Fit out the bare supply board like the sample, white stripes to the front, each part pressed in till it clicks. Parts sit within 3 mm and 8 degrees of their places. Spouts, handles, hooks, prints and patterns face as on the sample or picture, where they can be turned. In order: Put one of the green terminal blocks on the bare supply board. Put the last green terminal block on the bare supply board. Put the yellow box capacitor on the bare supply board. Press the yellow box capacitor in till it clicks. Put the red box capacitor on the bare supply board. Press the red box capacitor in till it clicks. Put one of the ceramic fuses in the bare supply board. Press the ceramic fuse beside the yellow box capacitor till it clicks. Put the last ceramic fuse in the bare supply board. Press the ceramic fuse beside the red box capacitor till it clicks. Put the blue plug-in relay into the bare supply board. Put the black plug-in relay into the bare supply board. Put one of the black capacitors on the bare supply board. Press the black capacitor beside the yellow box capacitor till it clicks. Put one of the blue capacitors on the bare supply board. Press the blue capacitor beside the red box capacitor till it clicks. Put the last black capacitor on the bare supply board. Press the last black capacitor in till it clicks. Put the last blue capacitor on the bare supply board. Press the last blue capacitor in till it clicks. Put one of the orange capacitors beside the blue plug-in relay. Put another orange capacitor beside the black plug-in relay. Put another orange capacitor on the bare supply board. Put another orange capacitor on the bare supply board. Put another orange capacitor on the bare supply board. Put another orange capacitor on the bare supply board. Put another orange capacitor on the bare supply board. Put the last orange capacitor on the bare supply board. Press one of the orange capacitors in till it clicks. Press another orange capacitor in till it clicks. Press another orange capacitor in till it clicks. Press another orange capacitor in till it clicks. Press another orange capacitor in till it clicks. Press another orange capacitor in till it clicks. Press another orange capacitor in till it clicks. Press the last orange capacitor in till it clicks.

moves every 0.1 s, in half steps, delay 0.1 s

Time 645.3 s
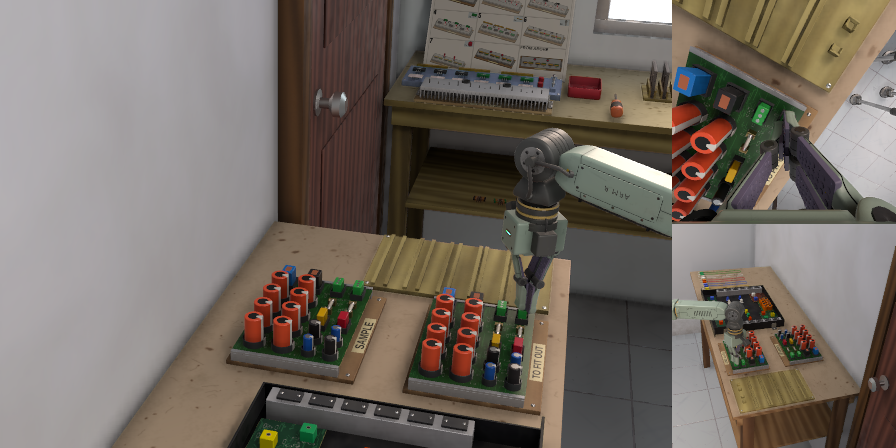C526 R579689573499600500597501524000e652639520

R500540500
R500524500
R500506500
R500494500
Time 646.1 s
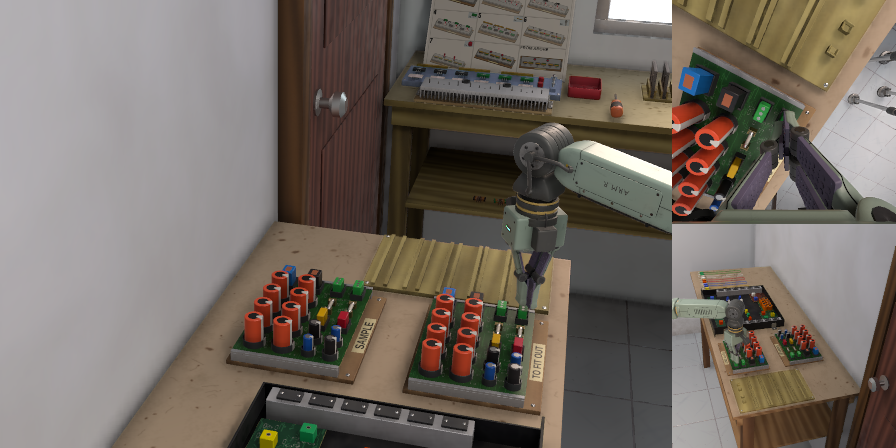C526 R579687573500600500597500524000e652638521

R501482494500500500540
R501462487500500500540
R501440478500500500540
R503422470500500500540
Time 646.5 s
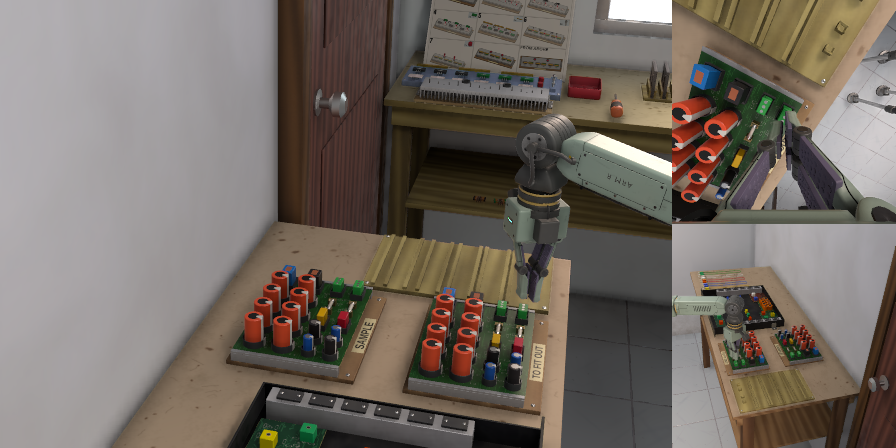C526 R579682571500600500597500524006e653636521

R503412466500500500540
R502412468500500500540
R502434477500500500540
R502456486500500500534
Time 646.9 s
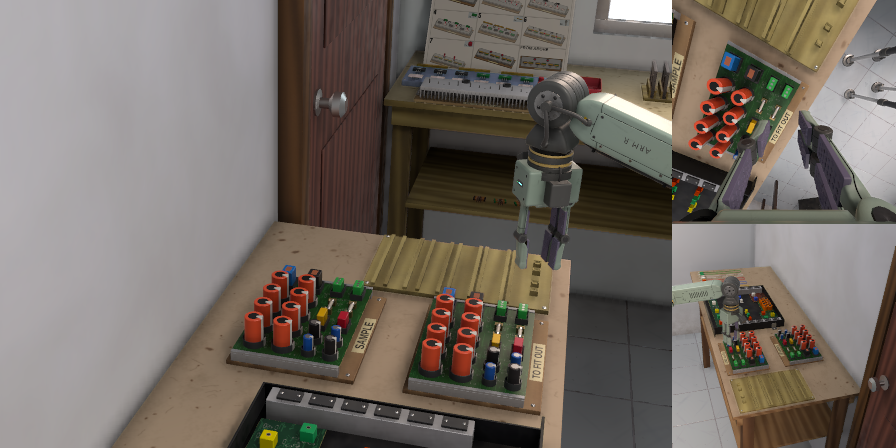C526 R579663564500600500597500524041e655628522

R502480492
R499494497
hold
hold
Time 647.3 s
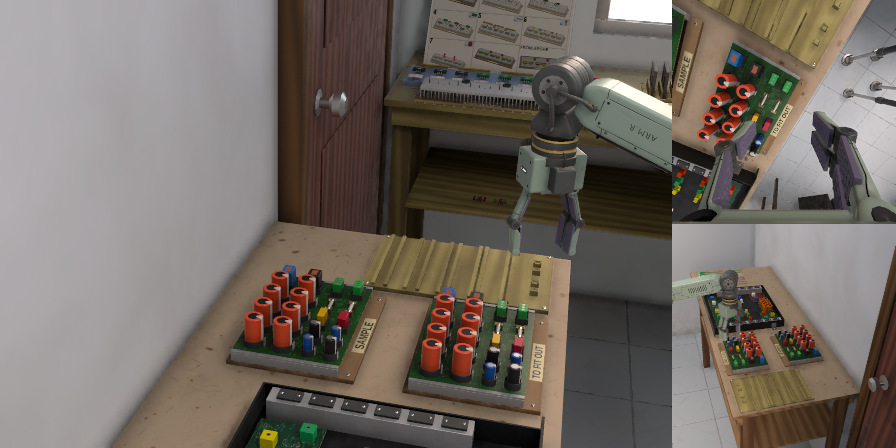C526 R579659562500600500597500524070e656626523

hold
hold
hold
hold
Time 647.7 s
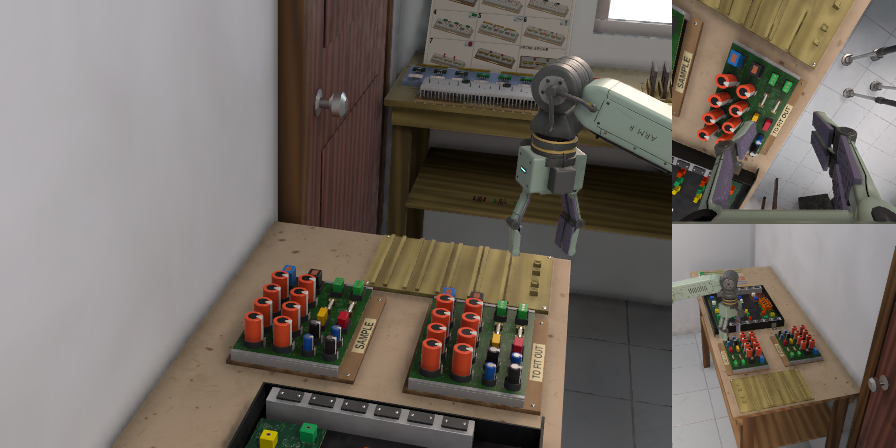C526 R579659562500600500597500524070e656626523

hold
hold
hold
hold
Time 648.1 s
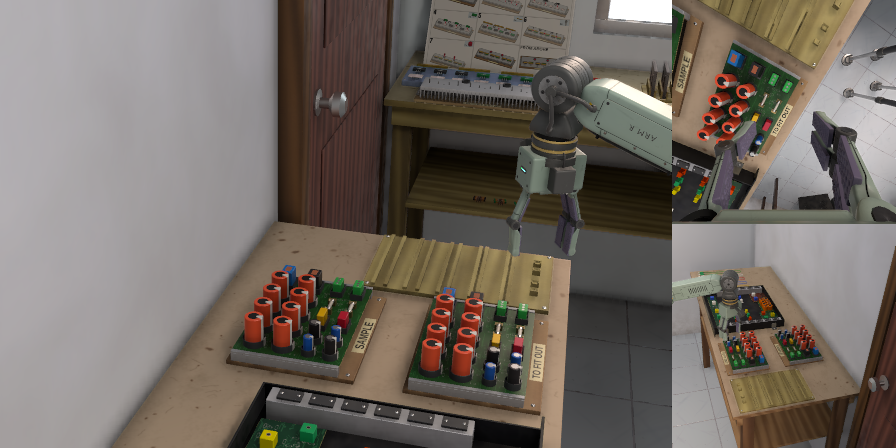C526 R579659563500600500597500524070e656626523

done
